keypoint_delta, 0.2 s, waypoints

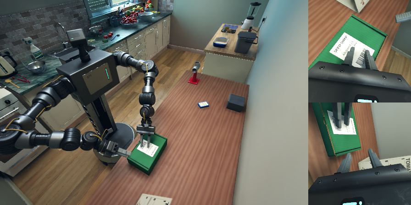R -172 723 358, 84 54 -9, 50 -82 -29, 50. L -86 794 451, -10 73 -68, -98 3 18, 31. Base. Camera 883, -3 69 72, 100 4 0

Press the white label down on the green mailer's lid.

R500500500 L501496501473502507530499497 B500500500
